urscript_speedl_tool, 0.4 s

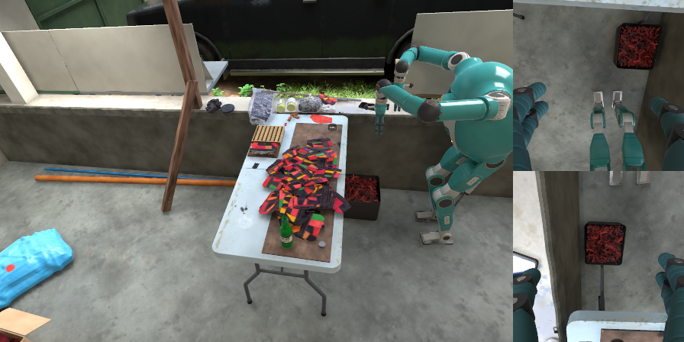R 738 1145 1838, 0 100 0, -14 0 -99, 126, tips 0 -75 146, 12 74 147, -12 74 147. L 543 1090 1534, 0 100 0, 22 0 98, 116, tips 0 67 146, 12 -66 147, -12 -66 147. Base. Camera 1312, -7 66 75, 99 11 0

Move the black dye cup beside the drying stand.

speedl(in_tool([0.000, 0.000, 0.000, 0.00, 0.00, 0.00]), a=5) # right
rq_move(0) # right
set_thumb([0.000, 0.000, 0.000]) # right
set_index([0.000, 0.000, 0.000]) # right
set_middle([0.000, 0.000, 0.000]) # right
speedl(in_tool([0.055, 0.093, 0.059, 0.01, 0.01, 1.22]), a=5) # left
rq_move(76) # left
set_thumb([0.000, -0.019, 0.001]) # left
set_index([0.000, 0.033, 0.001]) # left
set_middle([0.000, 0.033, 0.001]) # left
set_base([0.000, 0.000, 0.000])
